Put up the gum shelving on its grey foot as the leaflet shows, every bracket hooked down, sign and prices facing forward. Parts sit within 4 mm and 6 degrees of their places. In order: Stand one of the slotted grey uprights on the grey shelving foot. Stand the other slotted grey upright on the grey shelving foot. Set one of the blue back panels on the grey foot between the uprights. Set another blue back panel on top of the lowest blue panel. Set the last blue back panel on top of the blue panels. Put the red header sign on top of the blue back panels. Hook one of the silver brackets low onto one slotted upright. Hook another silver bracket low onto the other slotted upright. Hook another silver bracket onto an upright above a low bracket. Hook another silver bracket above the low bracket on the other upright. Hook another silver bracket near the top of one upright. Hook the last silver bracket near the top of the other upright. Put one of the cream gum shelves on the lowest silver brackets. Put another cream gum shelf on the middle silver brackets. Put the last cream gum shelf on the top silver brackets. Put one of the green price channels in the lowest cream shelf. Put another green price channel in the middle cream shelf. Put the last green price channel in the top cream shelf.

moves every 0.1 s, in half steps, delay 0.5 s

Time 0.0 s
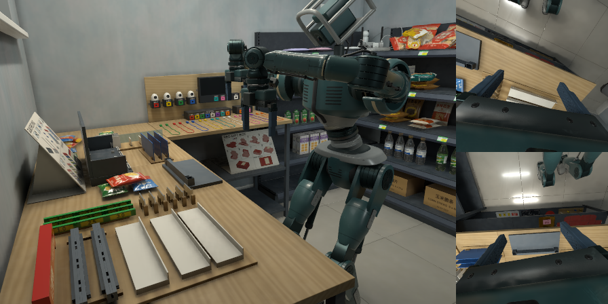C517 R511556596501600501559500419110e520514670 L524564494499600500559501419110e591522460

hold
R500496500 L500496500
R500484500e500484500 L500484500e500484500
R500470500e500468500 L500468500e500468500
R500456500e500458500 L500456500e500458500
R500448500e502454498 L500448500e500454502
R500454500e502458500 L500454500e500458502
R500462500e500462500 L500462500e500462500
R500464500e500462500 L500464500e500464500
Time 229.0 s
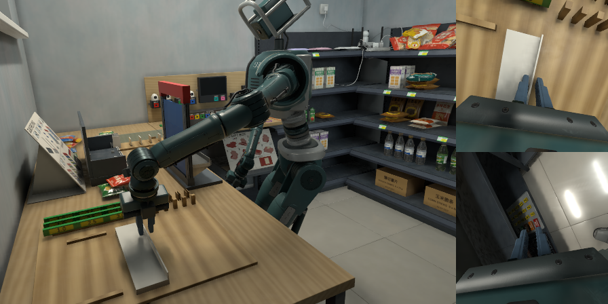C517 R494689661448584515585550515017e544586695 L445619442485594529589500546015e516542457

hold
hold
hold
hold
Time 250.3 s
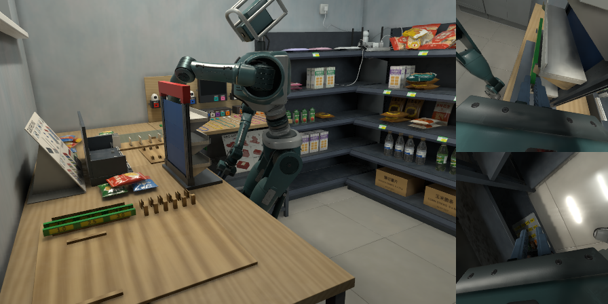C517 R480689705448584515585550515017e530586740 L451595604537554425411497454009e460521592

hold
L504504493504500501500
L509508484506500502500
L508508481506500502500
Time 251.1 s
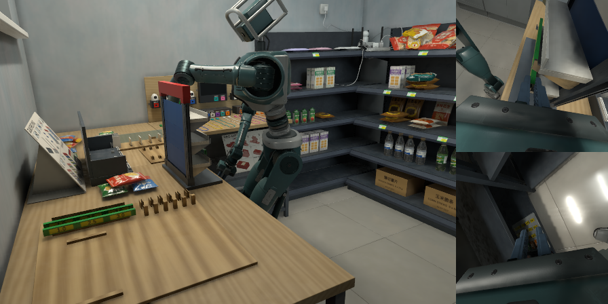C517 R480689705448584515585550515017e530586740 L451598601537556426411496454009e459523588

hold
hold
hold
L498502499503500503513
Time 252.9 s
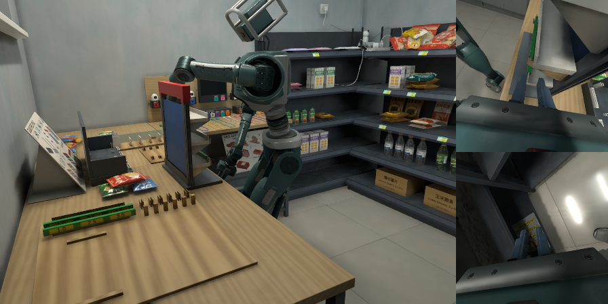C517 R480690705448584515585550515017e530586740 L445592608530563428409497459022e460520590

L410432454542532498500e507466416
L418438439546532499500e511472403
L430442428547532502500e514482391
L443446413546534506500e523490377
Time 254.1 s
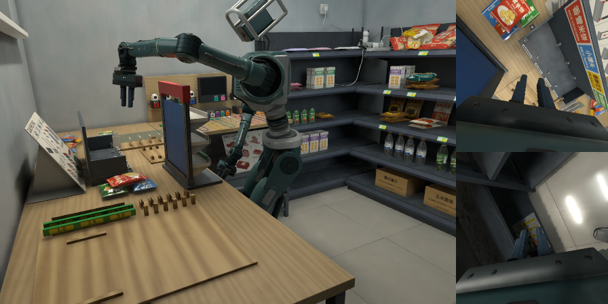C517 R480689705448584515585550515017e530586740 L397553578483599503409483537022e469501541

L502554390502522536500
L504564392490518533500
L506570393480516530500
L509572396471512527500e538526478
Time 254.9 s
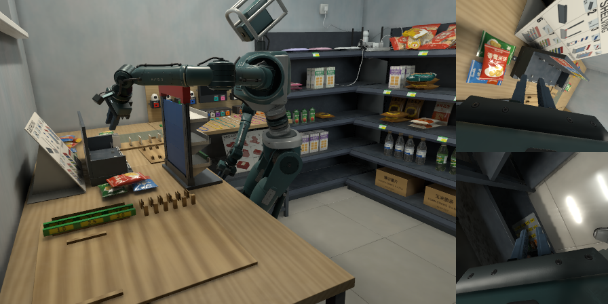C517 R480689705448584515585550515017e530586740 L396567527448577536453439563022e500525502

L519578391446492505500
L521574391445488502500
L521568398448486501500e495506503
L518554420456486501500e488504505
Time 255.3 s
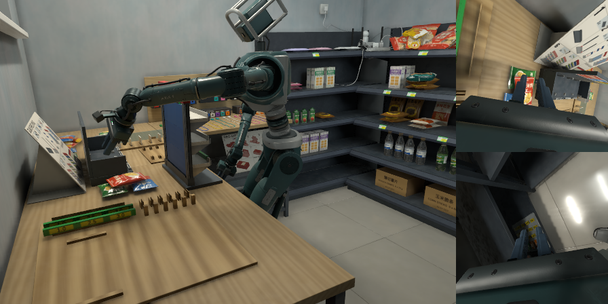C517 R480689705448584515585550515017e530586740 L398583504439577517465454581022e506529500

L513536445468488503500
L507518471482492503500
hold
hold
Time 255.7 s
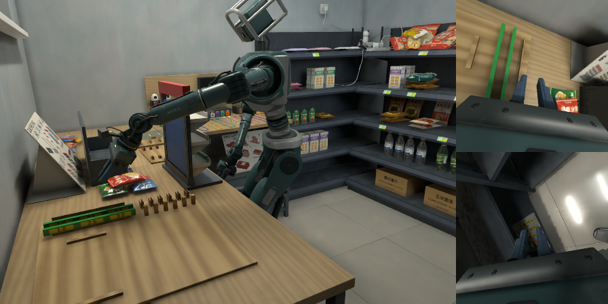C517 R480689705448584515585550515017e530586740 L402600481437576482459487590022e507532499

hold
hold
hold
hold
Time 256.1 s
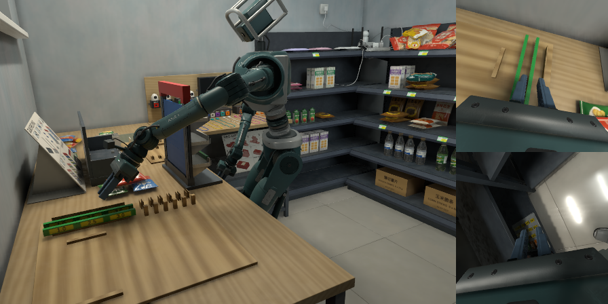C517 R480689705448584515585550515017e530586740 L404605473437570467454500589022e505533500

L498500499
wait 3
B496498500
B485493499
B471487498
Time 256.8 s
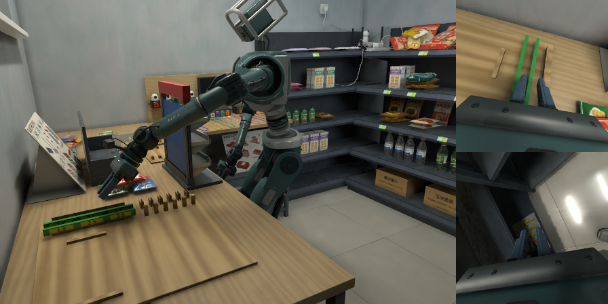C517 R480689705448584515585550515017e530586740 L403604473437571467454500589022e505533500

B462483497
B462484497
B472488498
B487494499
hold
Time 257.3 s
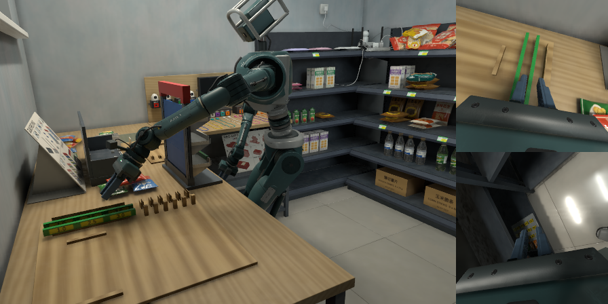C517 R484690707449584516586549515017e533586741 L407605475437571467454500589022e507533501

hold
hold
hold
hold
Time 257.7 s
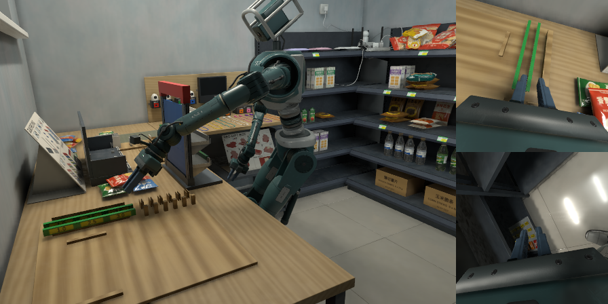C517 R499689714448584516585550514017e548586748 L420604483437570468454500589022e521533508

hold
L504512499
L509524498499498502500
L509534498
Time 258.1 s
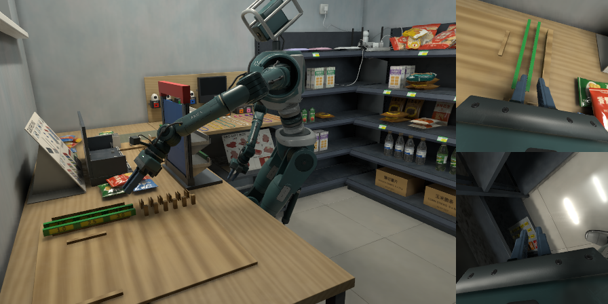C517 R499689714448584516586550514017e549586748 L420604482437571468454500589022e522533508

L508534502501500498500
L505520504
hold
hold
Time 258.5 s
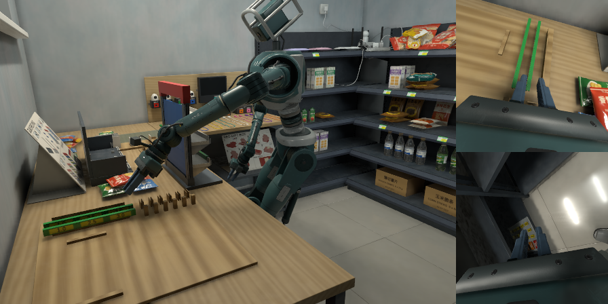C517 R499689714448584516586550514017e549586748 L420607482437570467454500589022e522534508

hold
L496514499501500502500
L492528498502500507500
L494534498
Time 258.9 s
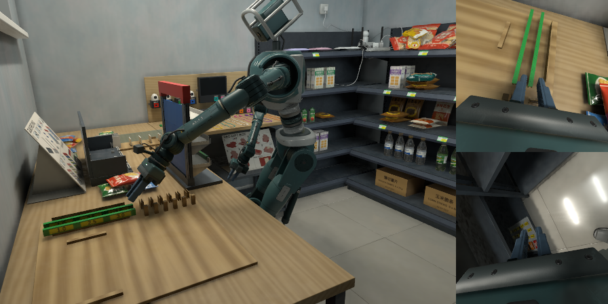C517 R499689714448584516586550514017e549586748 L422611483437571467454500589022e521535509

L498530499
L500518500
hold
hold
L500500500500500500478
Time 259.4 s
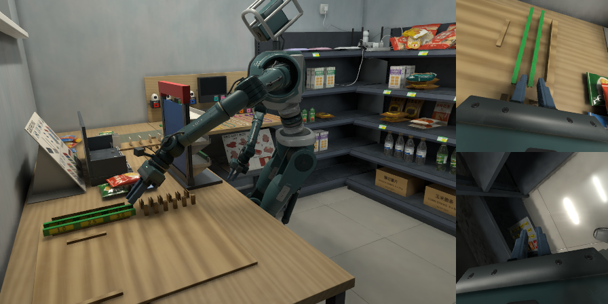C517 R499689714448584516586550514017e549586748 L421615482435569468454498589022e519538510

hold
hold
hold
hold
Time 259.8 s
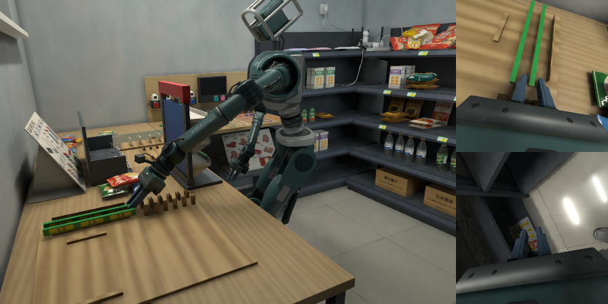C517 R499689714448584516586550514017e549586748 L420619482435569468454498589022e518539511

hold
hold
hold
L500476500
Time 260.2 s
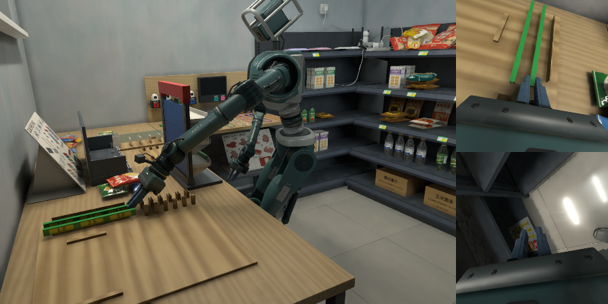C517 R499689714448584516586550514017e549586748 L420619482435569468454498589009e518539511

L500452500
L500440500
L500446500
L501466498
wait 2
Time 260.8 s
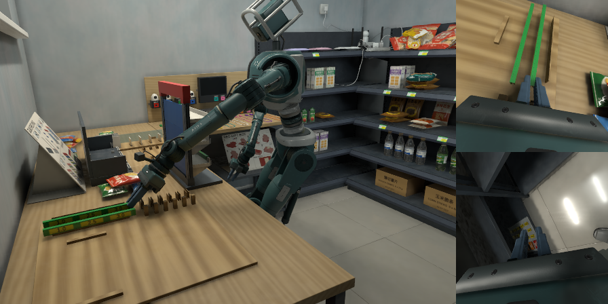C517 R499689714448584516586550514017e549586748 L420615482435569468454498589009e519538510

hold
hold
hold
Le491488502
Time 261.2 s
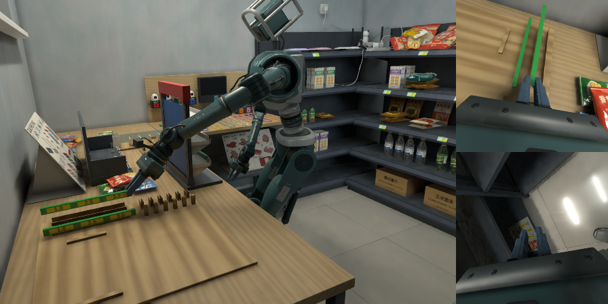C517 R499689714448584516586550514017e549586748 L421606482435569468454498589009e523534508

hold
Le487480502
L500500500
Re500502500 Le486478506
Le481476509
hold
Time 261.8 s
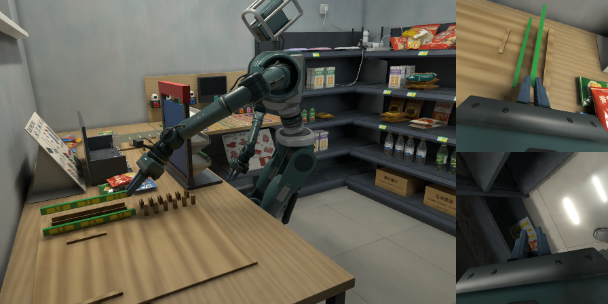C517 R499689714448584516586550514017e549586748 L421606482435569468454498589009e522532508

hold
hold
L488474511510490503500
L476446524520478504500e502492499
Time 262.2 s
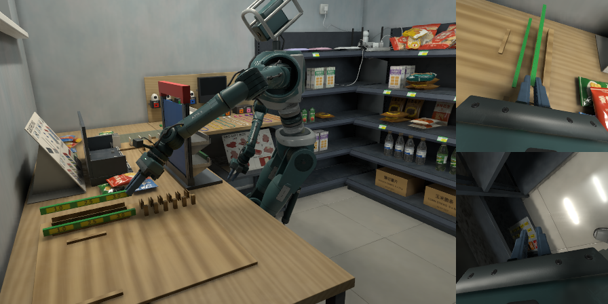C517 R499689714448584516586550514017e549586748 L421606482435569468454498589009e520529509

L463418541528472504500e502496499
L461408549531470501500e495498503
L460402559532472499500e478488510
L461404568531474495500
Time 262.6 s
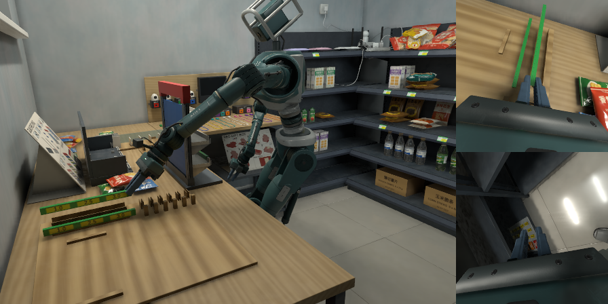C517 R499689714448584516586550514017e549586748 L420606482436569468453497588009e519527510

L462412579526478491500
L461424589520480487500
L462440599513482485500
L464452606507484483500e429464563
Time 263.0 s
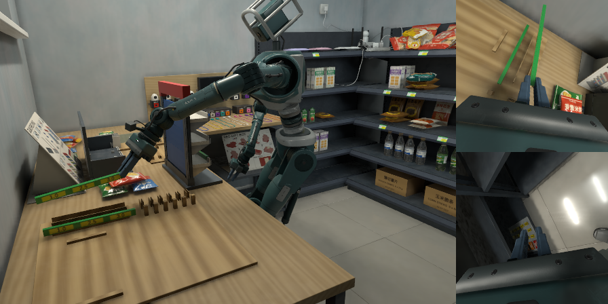C517 R499689714448584516586550514017e549586748 L413588492441575471436479574009e517525511

L467466613503484484500e431466571
L468474614500484487500e431472578
L472482617499484489500
L475488620498484491500
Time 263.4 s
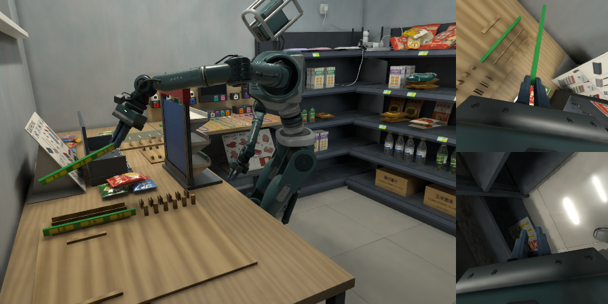C517 R499689714448584516586550514017e549586748 L405570509452584476424473558009e505518519

L478494623497484495500
L483496622497484497500e454494591
L489498622499484498500e462494593
L495498622500484500500
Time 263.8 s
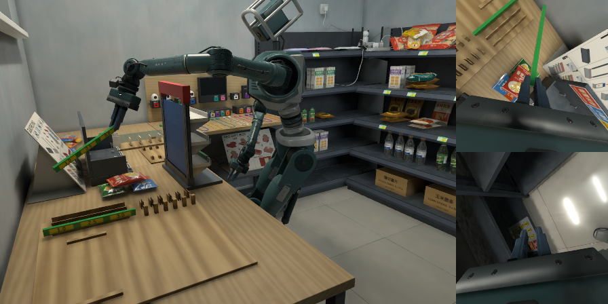C517 R499689714448584516586550514017e549586748 L399564531463589474416480549009e494513531

L503502624499484502500
L507502623499486502500
L518504624500488500500
L524504622502490501500e492498577
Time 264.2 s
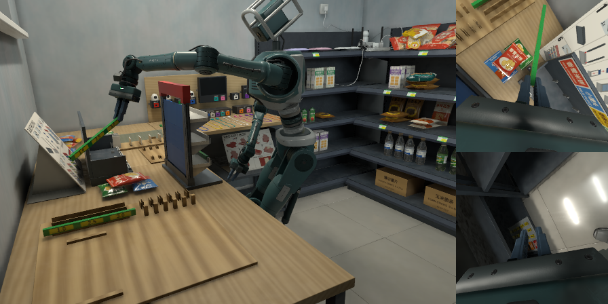C517 R499689714448584516586550514017e549586748 L395562557471591469409485539009e482511550

L533506620502494501500e499492568
L540504620502496501500
L546508618504496501500
L551508615506494500500
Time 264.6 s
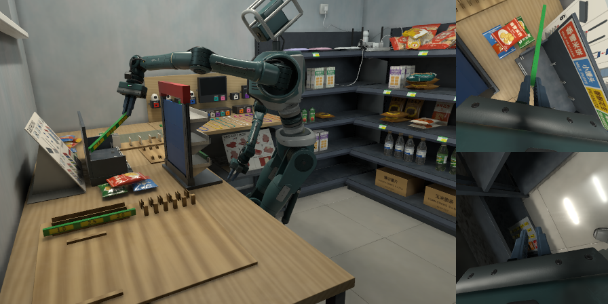C517 R499689714448584516586550514017e549586748 L396563587476591465405485527009e476513573

L556508615511494499500
L560510614513494500500e510496545
L568510610518490497500e506496542
L571510604523482492500e507502533
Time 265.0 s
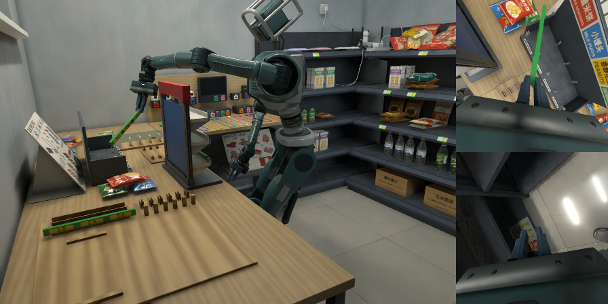C517 R499689714448584516586550514017e549586748 L405564613477591465404484522009e476512587

L582514595525472485500e505510524
L589516579525464478500e502508515
L592516542514456475500e499502502
L590516499498452472500e495504490
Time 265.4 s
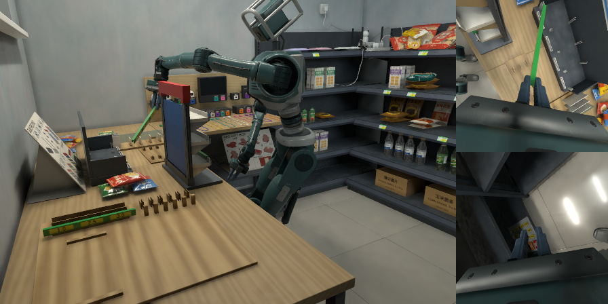C517 R499689714448584516586550514017e549586748 L418566638479594471403483516009e478512597

L579516446474458474500e494504477
L566516403457470477500e493502469
L549512377449478481500e494492463
L533508366451484483500e498478464
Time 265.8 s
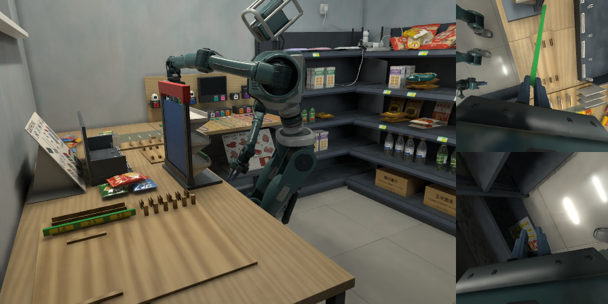C517 R499690714448584516586550514017e549586748 L433568655493599484400493496009e479513601

L518504361452488486500e503468468
L511500365453490488500e501480467
L505496385461492491500e498492470
L499496410469494493500e499498477
